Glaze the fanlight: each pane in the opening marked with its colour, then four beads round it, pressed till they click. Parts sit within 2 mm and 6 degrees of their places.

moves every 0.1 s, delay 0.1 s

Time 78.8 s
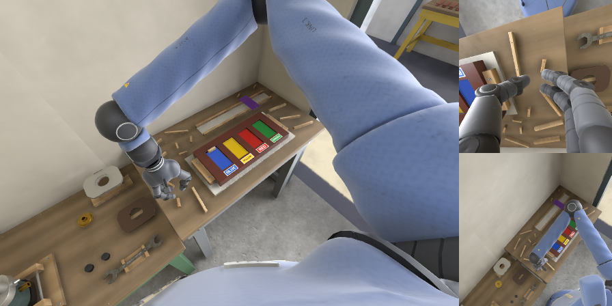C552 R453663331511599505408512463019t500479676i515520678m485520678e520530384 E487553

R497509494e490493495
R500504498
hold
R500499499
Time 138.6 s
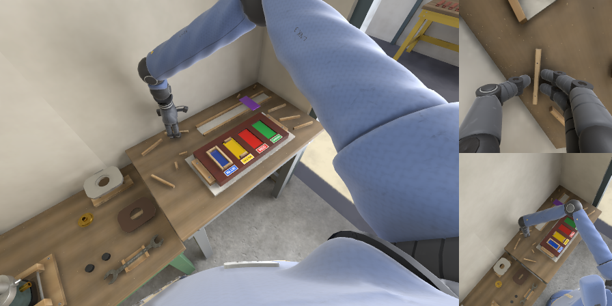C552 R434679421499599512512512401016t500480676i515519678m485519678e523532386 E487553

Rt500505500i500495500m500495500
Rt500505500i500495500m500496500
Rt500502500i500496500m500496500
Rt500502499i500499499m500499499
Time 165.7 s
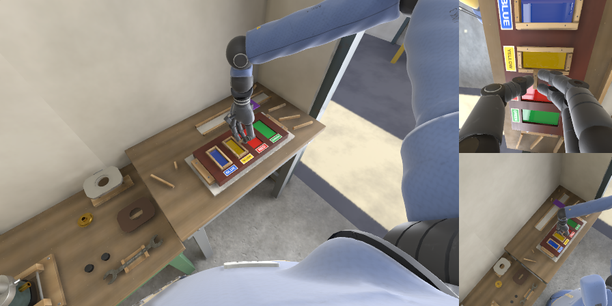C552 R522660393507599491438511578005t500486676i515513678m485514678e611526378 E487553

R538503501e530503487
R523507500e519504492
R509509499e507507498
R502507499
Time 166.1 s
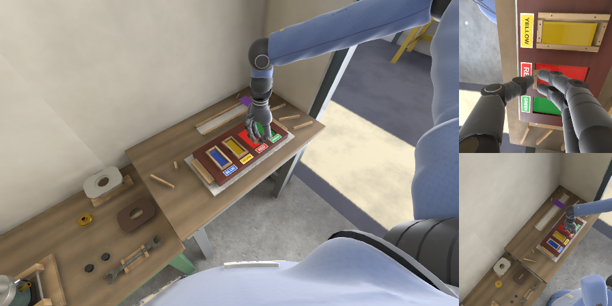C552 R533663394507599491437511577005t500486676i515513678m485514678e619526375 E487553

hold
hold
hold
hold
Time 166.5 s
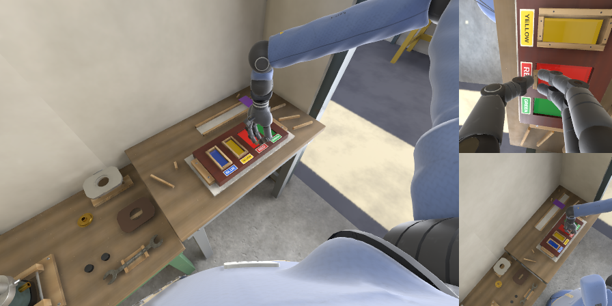C552 R534664394508599491437512577005t500486676i515513678m485514678e619528375 E487553

R499499499
R498499499
R498498499
hold
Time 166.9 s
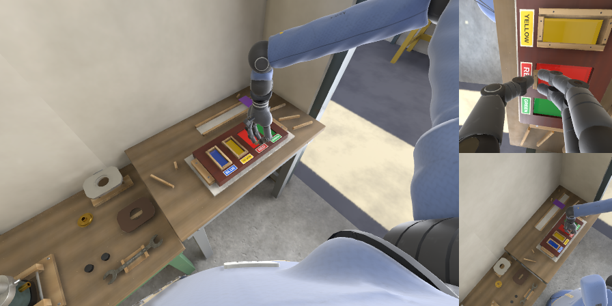C552 R533664394508599491437512577005t500486676i515513678m485514678e619528375 E487553

hold
hold
R499501499499501501500
R498502500499503501500
R499503500499503501500
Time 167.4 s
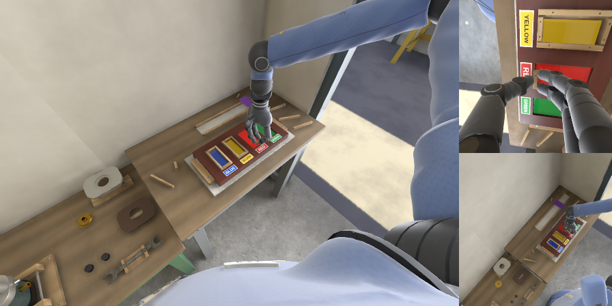C552 R533665394507599490438512577005t500486676i515513678m485514678e619529375 E487553

R499504500
R499505499m500493497
R499504498
R499504498
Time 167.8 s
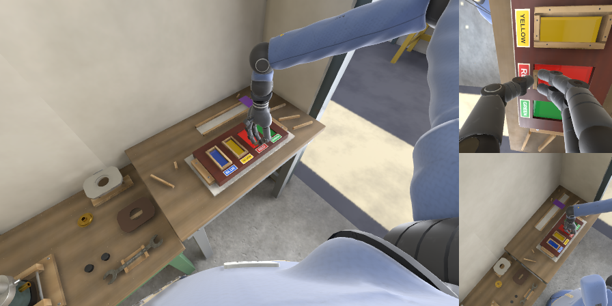C552 R533667395506599489439512578005t500486676i515513678m485514678e619530375 E487553

R499503499
hold
hold
hold
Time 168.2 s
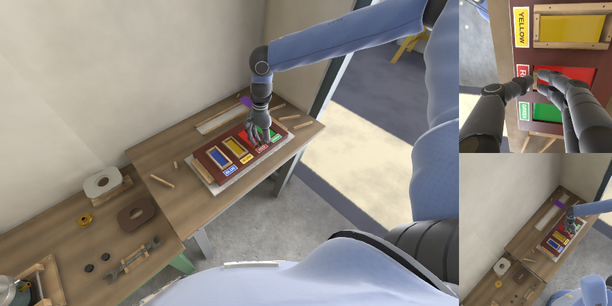C552 R533668395506599489439512578005t500486676i515513678m485514677e619531375 E487553

Rt500505498i500497499m500497499
Rt500499500i500499500m500499500
Rt500498500i500501500m500501500
Rt500497500i500503500m500503500
hold
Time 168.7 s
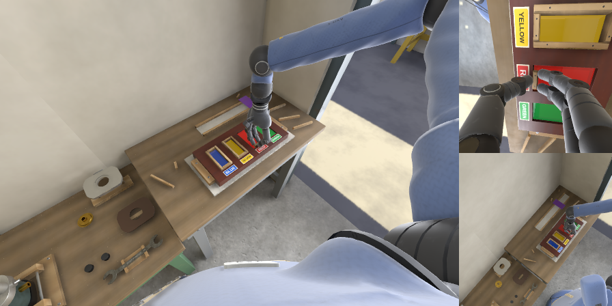C552 R533668395506599489439512578008t500483677i515514678m485515678e619531375 E487553

hold
R500498498502500501500t500499500i500502500
R500495498505499503500
R500494498507498504500t500499500
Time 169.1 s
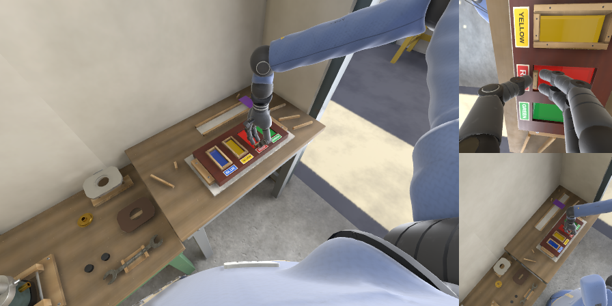C552 R533668395504600493438508578013t500482676i515517678m485517678e622531374 E487553

R500495498507497504500
R499496498505498503500e512499493
hold
hold
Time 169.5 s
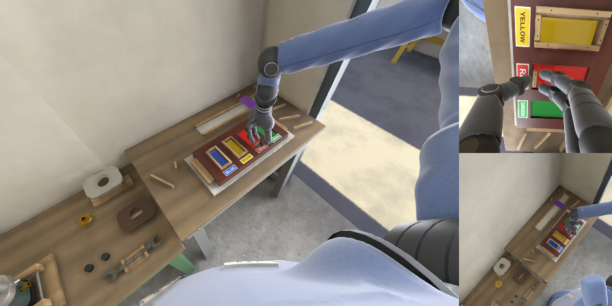C552 R533666395500600500436500577014t500481676i515517678m485517678e626530371 E487553

hold
hold
Rt500505500i500495500m500496500
hold
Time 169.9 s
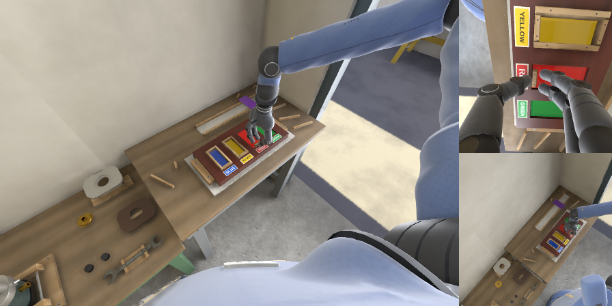C552 R533666395500600500436500577013t500481676i515517678m485517678e627530371 E487553

Rt500505500
Rt500505500i500495500m500496500
Rt500505500i500495500m500496500
Rt500505500i500495500m500496500
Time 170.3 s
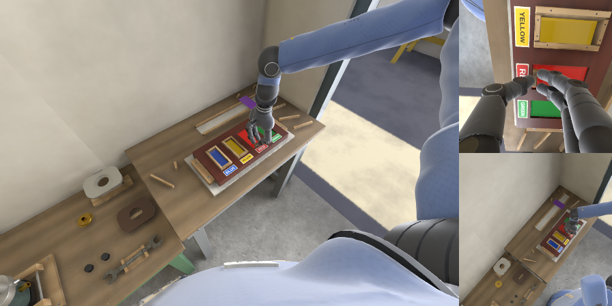C552 R533666395500600500436500577002t500488677i515511678m485512678e627530371 E487553

R500500499t500499500i500496500m500496500
R499501499t500505498i500496499m500497499
R499503499
R500508499t500506498
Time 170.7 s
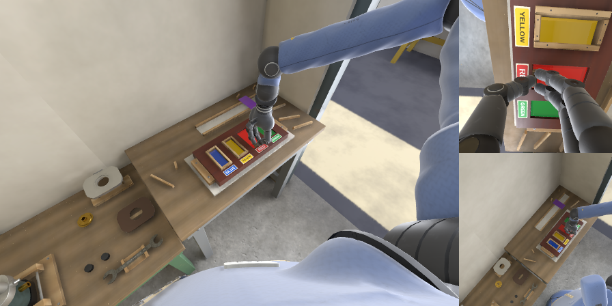C552 R533667395500600500436500577000t500490676i515507678m485509678e626530371 E487553

R500509499
hold
Ri500497499
hold
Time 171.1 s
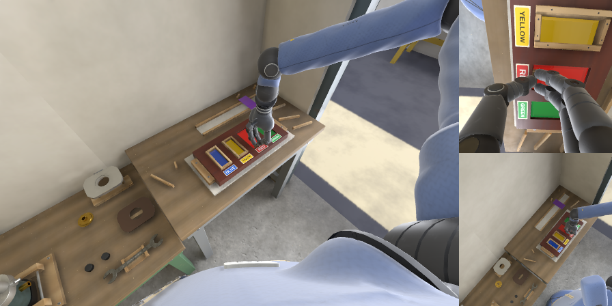C552 R533667395500600499436500577000t500490676i515507677m485509677e626531372 E487553

hold
R499501499t500502500i500499500
R496494498t500501500i500500501m500500501
R484487495501499500500t500499500i500502500m500502500
R470481491501496500500t500497500i500503500m500504500e478488510
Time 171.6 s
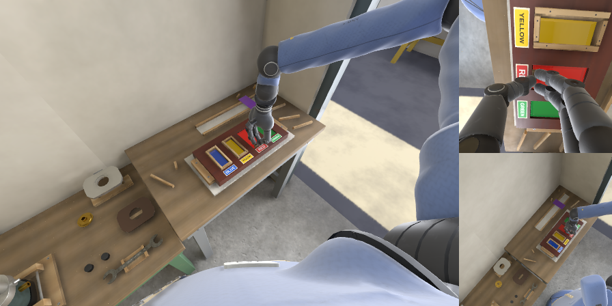C552 R532666395500600499436500577000t500491676i515507678m485509677e626531371 E487553

R454484486500490499500t500489500i500511500m500510500e459489519
R443491484499483498500t500489500i500512500m500510500e446493524
R438497484498477498500m500508501e439496524
R439498485498473498500e435496521
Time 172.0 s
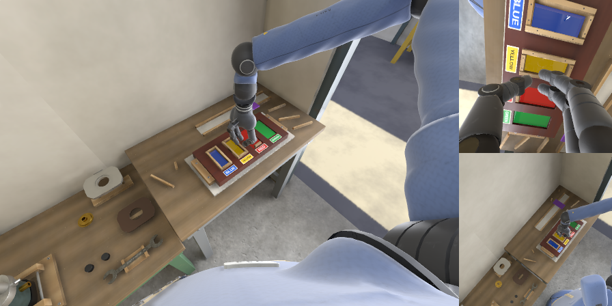C552 R511661389501600499423502563014t500481676i515517678m485517677e609526379 E487553

R439498484499471498500e432494518
R439498483499471498500
R438498483499471497500
R438499483500472497500e428497507
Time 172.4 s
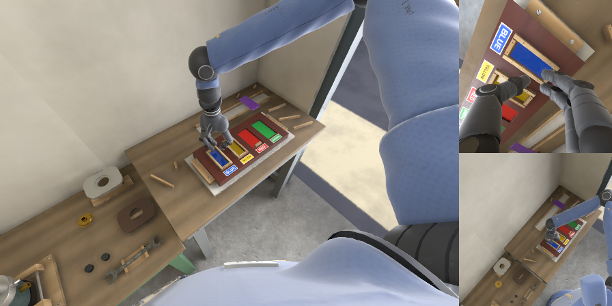C552 R485661382506600498403506525019t500479676i515520678m485520678e579523387 E487553

R438499483500472498500e425495501
R439499484500472498500e429495497
R441499484501475498500e433498494
R445500485501479498500e438500492
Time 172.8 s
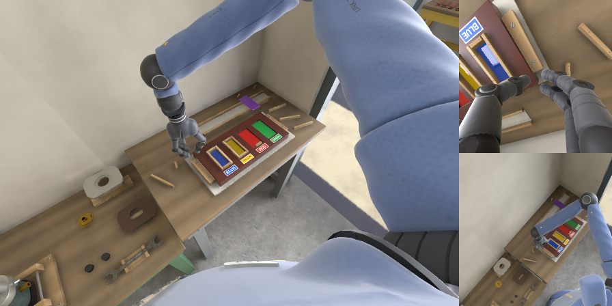C552 R459661375511599501402511483019t500479676i515520678m485520678e547521388 E487553

R455505488501486499500e452506493
R466509490501493500500e466510495
R481511494500497501500e482512498
R493510498
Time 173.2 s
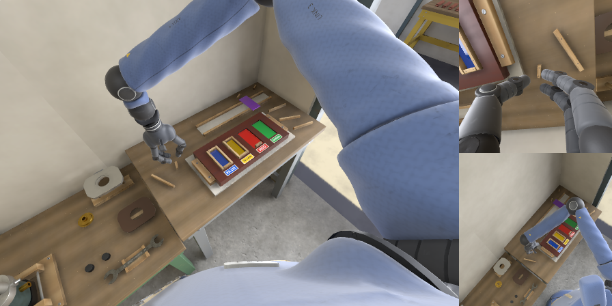C552 R442664371512599504407513465019t500479676i515520678m485520678e525522384 E487553

R499506499
hold
hold
R501505499501500500500
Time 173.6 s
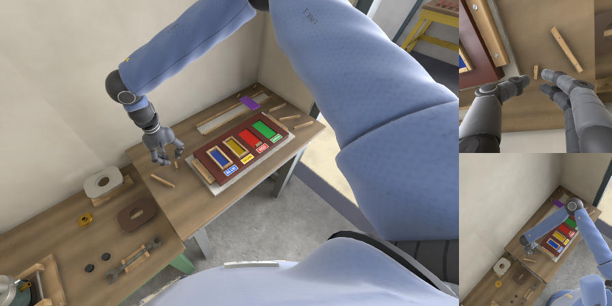C552 R441666371511599504407512465019t500479676i515520678m485520678e523524384 E487553

R502512500
R503519501
R502521501500499500500
R501520499
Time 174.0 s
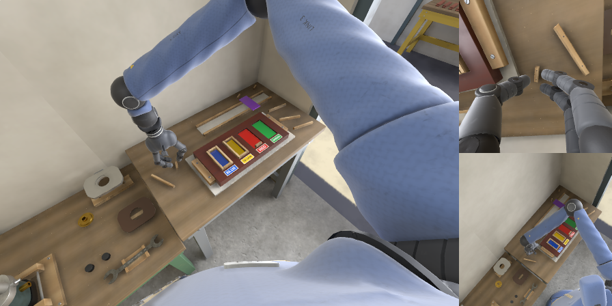C552 R442674371511599504407512464019t500479676i515520678m485520678e523530385 E487553

R500515498e495511500
R500510498
R500505499
R500502499
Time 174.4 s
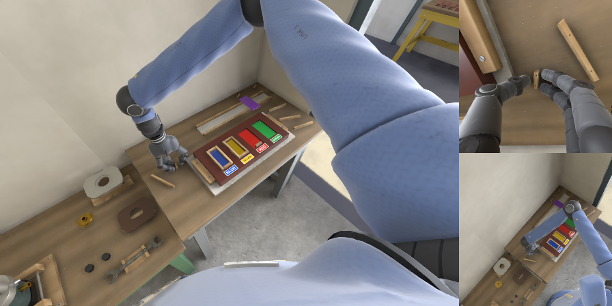C552 R442679371511599504407512464019t500479676i515520678m485520678e522533385 E487553

Rm500501500
hold
Ri500501501
Rt500503501i500497501m500497501
Rt500504501i500496501m500496501
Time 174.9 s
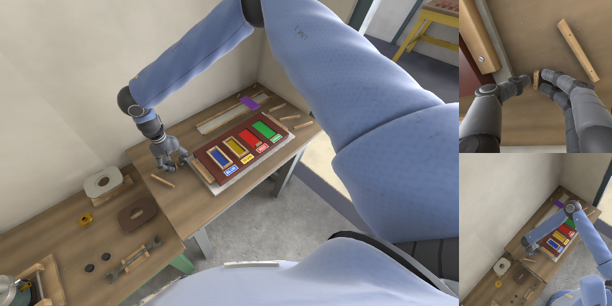C552 R442679371511599504407512464019t500479676i515520677m485520678e522533385 E487553

Rt500504500
Rt500506500i500495500m500495500
Rt500506500i500495500m500495500
Rt500505500i500495500m500495500
